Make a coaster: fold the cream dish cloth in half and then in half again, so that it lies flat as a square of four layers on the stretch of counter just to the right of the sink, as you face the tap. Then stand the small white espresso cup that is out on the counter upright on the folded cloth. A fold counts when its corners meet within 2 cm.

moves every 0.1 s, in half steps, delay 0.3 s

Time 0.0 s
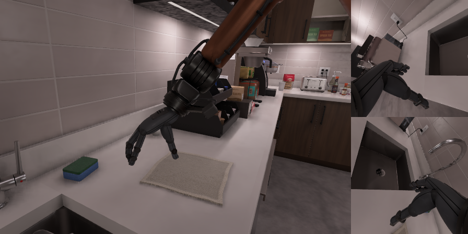C517 R491555354499600500404500472081t513490603i518589604m503590605r489590602e562454341 L475549238500600500596500527081t513510603i518411604m503411605r489410602e557463210

hold
Rm500499500
Ri498500500m500484499r500491501
Ri496500500m500463488r500464495
Ri496500500m501453468r502446473
Ri497500500m502464463r502457456
Rm501484473r502480460
Rm501496488
Rm500499494
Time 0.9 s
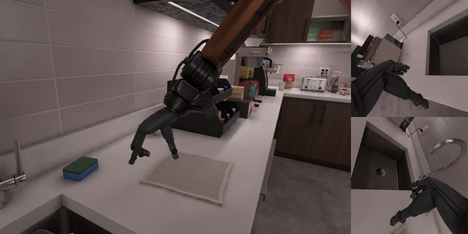C517 R491555354499600500404500472065t513490603i514589604m504545585r490543588e562454341 L475549238500600500596500527081t513510603i518411604m503411605r489410602e557463210

Rt500501500i500499500m500500496r500500498
Rt500512501i500489501m500500497r500500499 L503490490
Rt500514501i500486501 L509474473
Rt500514501i500485501 L515456453
Rt500512500i500487500 L520442438
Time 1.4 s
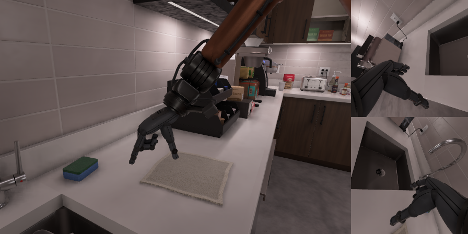C517 R491555355499600500404500472059t513491603i513587604m505537563r491534556e562454341 L475548238500600500596500527081t513510603i518411604m503411605r489410602e557463210

Rt500513500i500487500 L521434429
Rt500513500i500488500 L521436429
Rt500511500i500495500 L519446444
Ri500495500 L513462461
Rt500502500 L505480480
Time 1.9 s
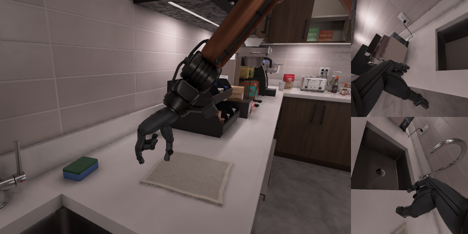C517 R491555354500600500404500472026t513512605i513565605m505537562r491534556e562454341 L479534223500600500596500527081t513510603i518411604m503411605r489410602e567457201

Rt500503499i500494499 L501492491
Rt501517495i502481495m500500498r500500498
Rt500508498i500492498m500500499r500500499
Rt500497501i499505501m500500501 L502500501
Rr500500501
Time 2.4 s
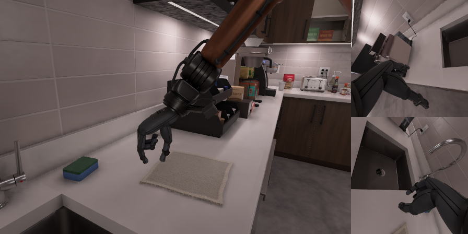C517 R491555354500600500404500472013t513521604i513556605m505537562r491534556e562454341 L481527215500600500596500527081t513510603i518411604m503411605r489410602e574454196

R500496500m500500501
R499492502500498504500
R495488504500498507500
R493484505499498509500
R490478506500496512500
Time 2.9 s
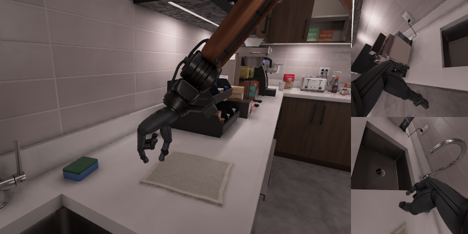C517 R491554354499600500404499472012t513522604i513557605m505537563r491534555e562454341 L481527215500600500596500527081t513510603i518411604m503411605r489410602e574454196

R486474508501494514500e502494492
R482466511502494517500e502494489
R479460513501496522500e505494491
R480452518504496525500e508494493
R477444524507496532500e511492493
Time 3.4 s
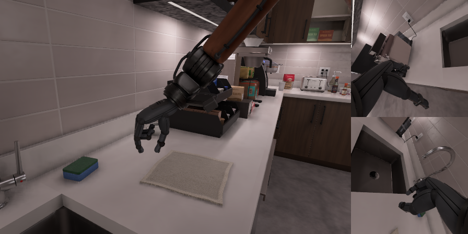C517 R488549356488599500406489468013t513521605i513558605m505537563r491534556e564453340 L482527215500600500596500527081t513510603i518411604m503411605r489410602e574454196

R474434529509496536500e513494494
R472424537514498540500e515494495
R474414545517502547500e516494496
R478402554524506551500e516492496
R483392564529510554500
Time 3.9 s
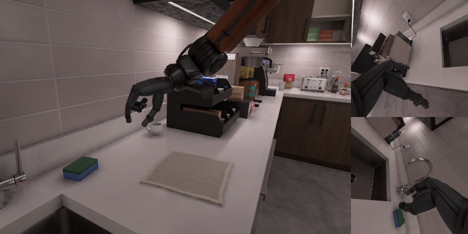C517 R481533363461592505414465463013t513521605i513558605m505537563r491534556e566451338 L482528215500600500596500527081t513510603i518411604m503411605r489410602e574454196

R492382574531516558500
R506374577529524558500
R516374560512528555500
R526384538488530553500e552494502
R536398526469530554500e567498509
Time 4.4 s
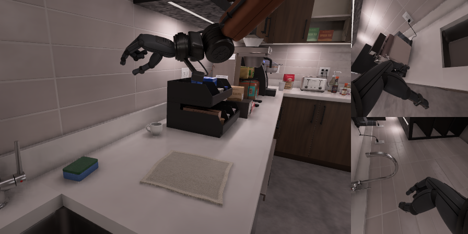C517 R475503381424557530435436458013t513521605i513558605m505537563r491534556e571449337 L481527215500600500596500527081t513510603i518411604m503411605r489410602e574454196

R545416526456528553500e568504514
R556436535451528548500e567508516
R560456540447528543500e566512522
R561474542445528542500e563518527
R558486552446528541500e551524532
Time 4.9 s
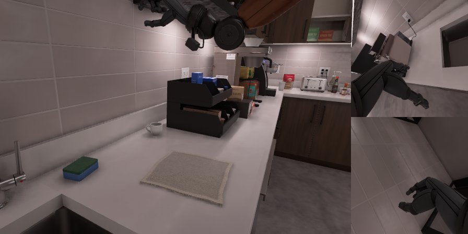C517 R483475391415527545463408486013t513521605i513558605m505537563r491534556e586448338 L482527215500600500596500527081t513510603i518411604m503411605r489410602e574454196

R552494562447530536500e539530536
R544506567447532532500e529534542
R539528564446532526500e520536546
R531554555440528520500e514540547
R522578543435522516500e509542549
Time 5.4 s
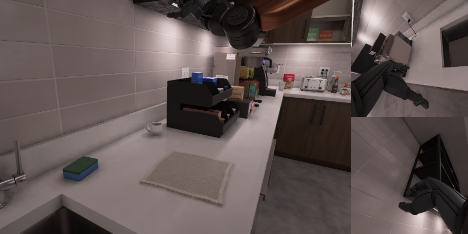C517 R499468405419520556504408539013t513521605i513558605m505537563r491534556e602454346 L482527215500600500596500527081t513510603i518411604m503411605r489410602e574454196

R511596529435518509500e501544549
R500606516435516501500e490546550
R494604515440520493500e474542545
R495582532455526478500e452528535
R500560544468528468500e439514522
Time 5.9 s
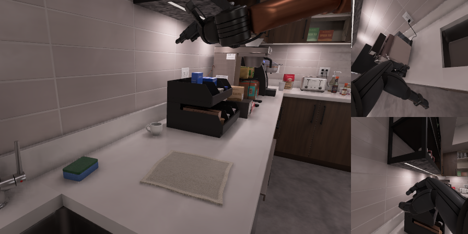C517 R506489419429544555533451581013t513521605i513558605m505537563r491534556e605465360 L482527215500600500596500527081t513510603i518411604m503411605r489410602e574454196

R503544539473526463500e435508513
R503534527473522463500e435506509
R501528514473520466500e438504503
R501522503473516471500e443500499
R499516495472512472500e448500498
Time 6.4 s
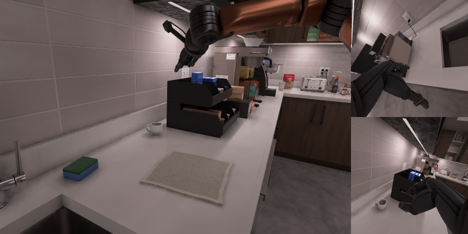C517 R506509427457577547545473585013t513521605i513558605m505537563r491534556e592473368 L481527215500600500596500527081t513510603i518411604m503411605r489410602e574454196

R497508489473508475500e452500495
R494504483475504479500e457500491
R494500478476502481500e462498490
R494496478477502484500e464498491
R492492477479502488500e468498491
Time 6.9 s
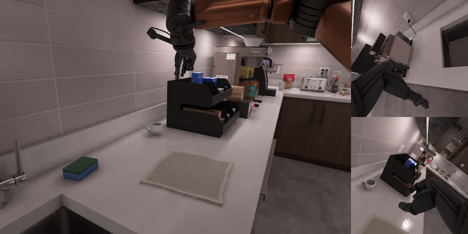C517 R507515426483594530549482585013t513521605i513558605m505537563r491534556e577473368 L481527215500600500596500527081t513510603i518411604m503411605r489410602e574454196

R492492477482500492500e474496489
R493492480483498493500e480498491
R496492484487498495500e482498494
R496494486490500497500e485498494
R497494489493500496500e489498496
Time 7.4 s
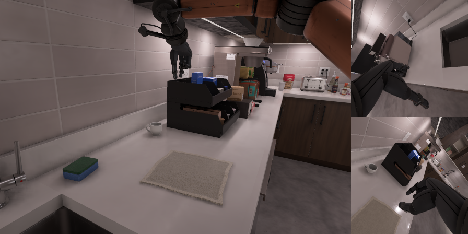C517 R505514419496599509548494587013t513521605i513558605m505537563r491534556e568472366 L481527215500600500596500527081t513510603i518411604m503411605r489410602e574454196

R498496492495498497500e492500498
hold
hold
R500498500
hold
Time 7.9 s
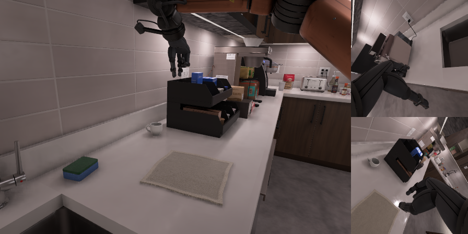C517 R504513415500600500547500588013t513521605i513558605m505537563r491534556e564472364 L481527215500600500596500527081t513510603i518411604m503411605r489410602e574454196

hold
R500502500 L500502500
R500512500e500512500 L500512500e499512502
R502524501e500526500 L500526500e501526503
R500536500e500538500 L500538500e502538501
R500546500e500542500 L500546500e500542500
R500554500e501544503 L500552500e497544501
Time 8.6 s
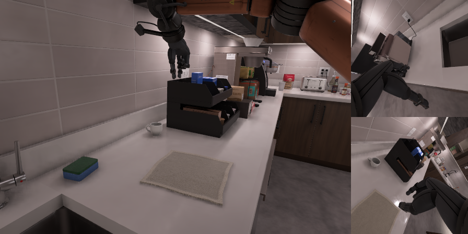C517 R504515415500600500547500589013t513521605i513558605m505537563r491534556e564473364 L481530215500600500596500527081t513510603i518411604m503411605r489410602e574455196

R502546501e501544503 L500546500e498542499
R503540499e502542501 L502540501e501540498
R501538498e500540500 L503538499e502540501
R500540500e498540499 L501538498e500540500
R500540500e500540500 L500538500e500540500
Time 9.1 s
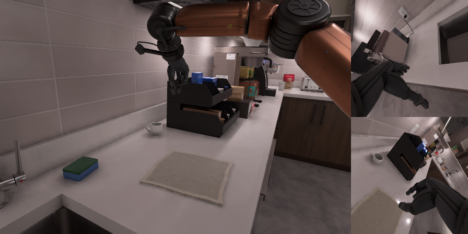C517 R504527416500600500546500589013t513521605i513558605m505537563r491534556e565485364 L481542215500600500596500527081t513510603i518411604m503411605r489410602e573466197

R500538500e500540500 L500538500e500540500
R502538501e500540500 L500540500e500540500
R500538500e500540500 L500538500e500540500
R501540498e500540500 L500538500e500540500
R501538498e500540500 L500538500e500540500
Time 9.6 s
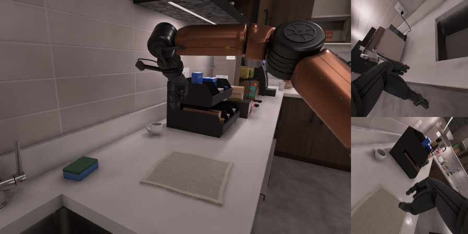C517 R504539415500600500547500589013t513521605i513558605m505537563r491534556e565496364 L482553215500600500596500527081t513510603i518411604m503411605r489410602e574477197

R500532500e498540499 L500534500e503540499
R500522500e498534496 L500522500e504534500
hold
hold
hold
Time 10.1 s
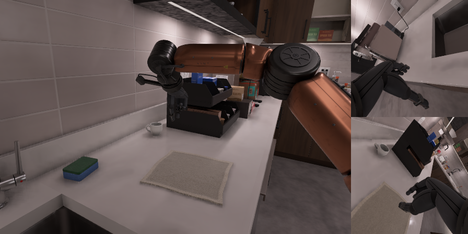C517 R504549415500600500547500588013t513521605i513558605m505537563r491534556e565507364 L481564215500600500596500527081t513510603i518411604m503411605r489410602e574489197

hold
hold
R501516514
R500534528500498500500
R498554543500494500500
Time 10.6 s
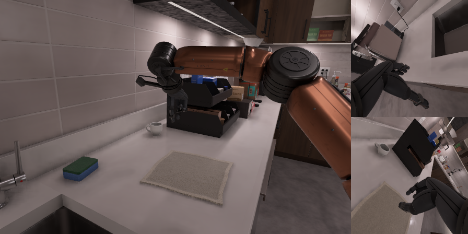C517 R504549415500600500547500589013t513521605i513558605m505537563r491534556e564509364 L481564215500600500596500527081t513510603i518411604m503411605r489410602e574490197

R499566553500492500500
R500574560500492500500
R499576562500492500500
R497576561500492500500
R497572556500494500500
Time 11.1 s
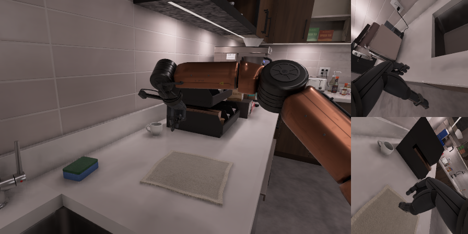C517 R504562426500600500543500590013t513521605i513558605m505537563r491534556e564515369 L481564215500600500596500527081t513510603i518411604m503411605r489410602e574491197

R499564541502496501500
R500556523502496501500e495526509
R501542510
R499532502
R500518500
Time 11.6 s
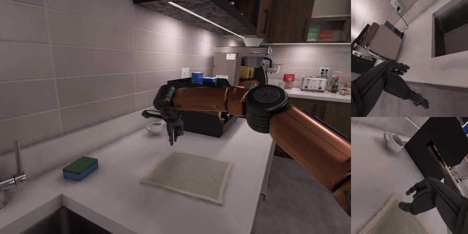C517 R503582440500600500537500593013t513521605i513558605m505537563r491534556e560530375 L481564215500600500596500527081t513510603i518411604m503411605r489410602e574491197

hold
hold
hold
hold
R501500498
R501508498
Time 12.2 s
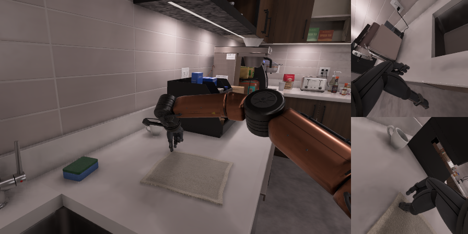C517 R503587441500600500537500593013t513521605i513558605m505537563r491534556e560533376 L481564215500600500596500527081t513510603i518411604m503411605r489410602e574491197

R502518501
R502522501
R502518501499498502500
R502514501
R502510501t500499500
R502508501
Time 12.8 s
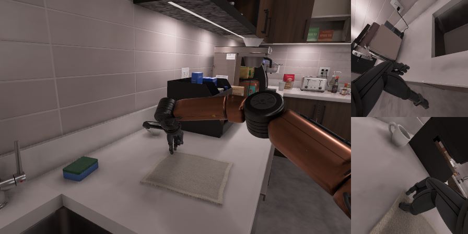C517 R503590440500600500537500593013t513521604i513558605m505537563r491534556e561534377 L481564215500600500596500527081t513510603i518411604m503411605r489410602e574491197

R502506501
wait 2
Rt500504500i500496500
R500506500
R501504498i500496500
R501506498t500504500i500495500
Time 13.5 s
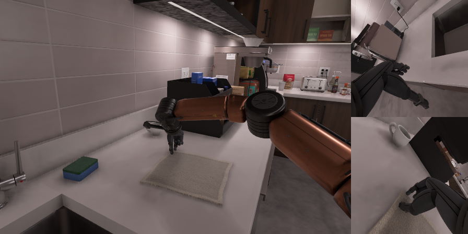C517 R503590440499600500536501593013t513521604i513558605m505537563r491534556e561534377 L481564215500600500596500527081t513510603i518411604m503411605r489410602e574491197

L502500501
R501504498t500504500i501495500
Rt500504500i501495500
R501504498t500504500i501495500
Rt500505500i501495500
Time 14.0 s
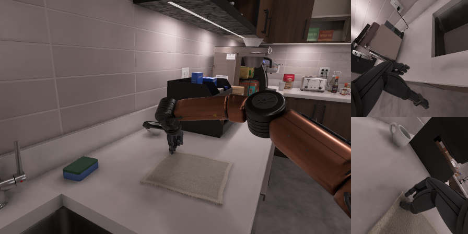C517 R503590440499600500536501593006t513525604i513551605m505537563r491534556e561534377 L482564215500600500596500527081t513510603i518411604m503411605r489410602e574491197

R500506500t500505500i501494499
R500506500t500504500i501492499
Rt500503499i500495499
Rt501519493i503480492m500500499r500500499
Rt504534483i507466480m500500497r500500497
